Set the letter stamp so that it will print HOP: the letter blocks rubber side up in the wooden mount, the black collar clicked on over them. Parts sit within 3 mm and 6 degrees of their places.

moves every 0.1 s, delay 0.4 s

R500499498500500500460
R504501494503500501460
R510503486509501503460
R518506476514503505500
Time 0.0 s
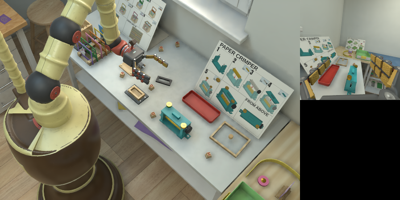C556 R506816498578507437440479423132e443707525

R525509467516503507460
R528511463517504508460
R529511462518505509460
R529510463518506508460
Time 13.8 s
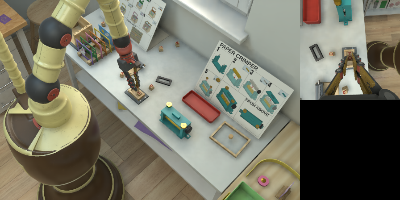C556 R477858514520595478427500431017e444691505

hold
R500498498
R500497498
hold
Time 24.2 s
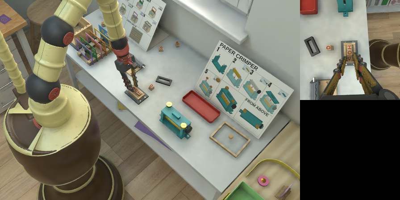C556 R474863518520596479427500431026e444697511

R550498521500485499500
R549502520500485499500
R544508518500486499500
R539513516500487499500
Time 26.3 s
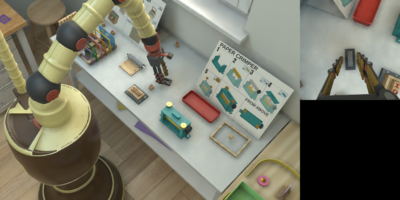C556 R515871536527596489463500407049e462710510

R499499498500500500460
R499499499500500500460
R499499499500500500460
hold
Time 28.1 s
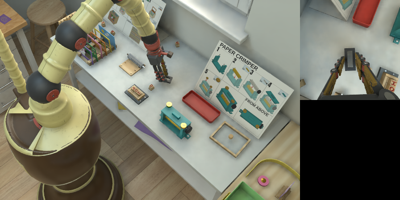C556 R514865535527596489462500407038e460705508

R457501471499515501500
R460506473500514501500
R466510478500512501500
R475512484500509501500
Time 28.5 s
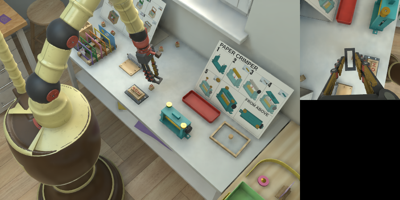C556 R499856526526596485447501415038e451694504

R485510490500506500500
R494505494
hold
hold
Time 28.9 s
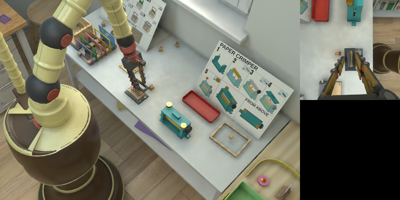C556 R482858516522596480431501428038e445692504

hold
R499501499
R499503499
R499505499
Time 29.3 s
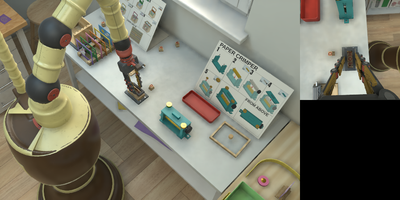C556 R478861513521596479427501431038e445694505

R499505499500500500500
R499504499
R500504499
R500503499
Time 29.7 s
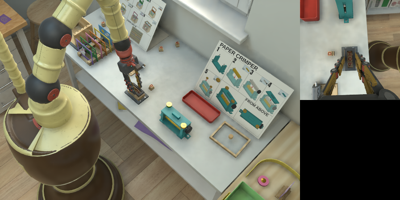C556 R478862513520596479427500431038e445695505

R500502498
hold
hold
hold
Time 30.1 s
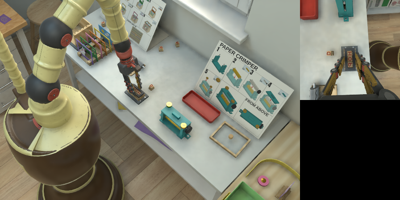C556 R478864513520596479427500431038e446697507

R499503499
R499507499
R500509499
R500511499
R500513499
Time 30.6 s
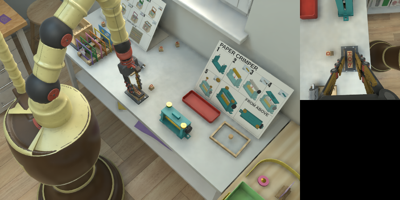C556 R478865513520596479427500431038e447698507

R500512499
R500507498
R500501498
R500497498
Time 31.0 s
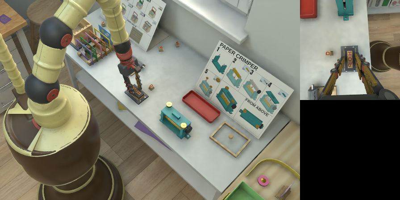C556 R478866513520596479427500431038e447699508

R500494498
R499493498
hold
hold
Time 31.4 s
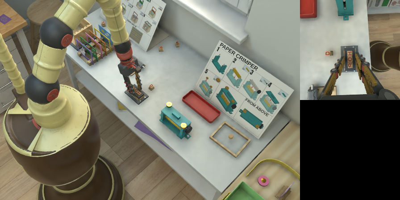C556 R478866513520596478428499431038e447699508

hold
R500502499
R500504499500500500513
hold
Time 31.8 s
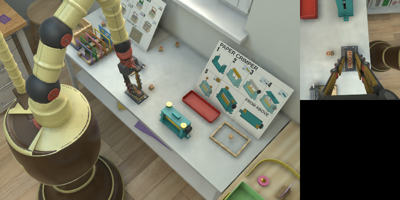C556 R478865513520596479427500431038e446697507

hold
hold
hold
hold
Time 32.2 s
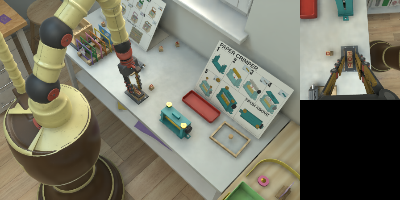C556 R478866513520596479427500431038e447698507

R500497499500500500529
R500487499
R499475498
R496465495
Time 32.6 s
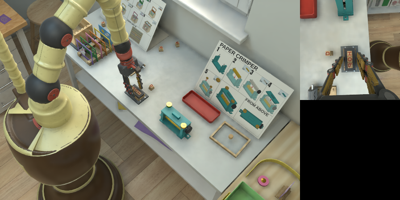C556 R478866513520596479427500431051e447698507

R491461492
R487459488
R484460486
R485467487
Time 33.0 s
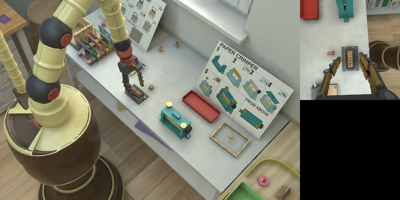C556 R478861513520596479427500431070e445694505

R489477490
R494489493
hold
hold
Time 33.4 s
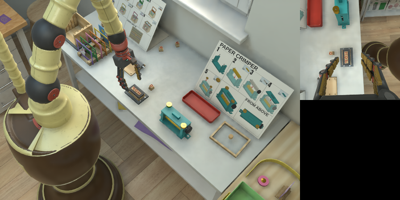C556 R473845509521596479428501431080e435680495

hold
R499498498
hold
hold
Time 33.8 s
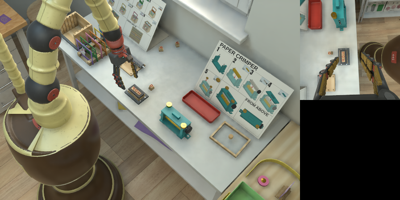C556 R470839507521596479428500431080e431676490

hold
hold
hold
hold
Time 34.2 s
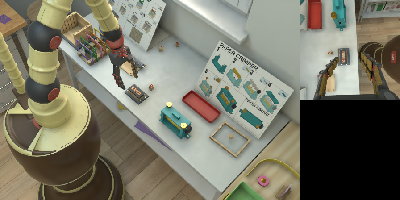C556 R470839507520596479427500431080e431676490

hold
hold
hold
hold
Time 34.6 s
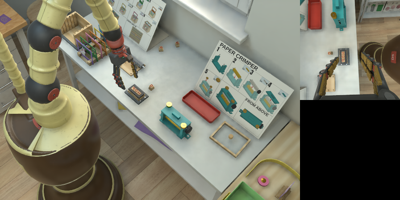C556 R470839507520596479427500431080e431676490

hold
hold
hold
hold
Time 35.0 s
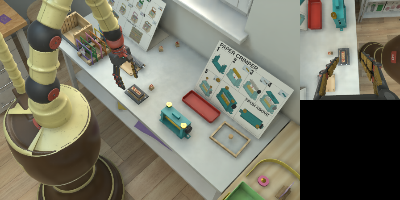C556 R470839507520596479427500431080e431676490

done
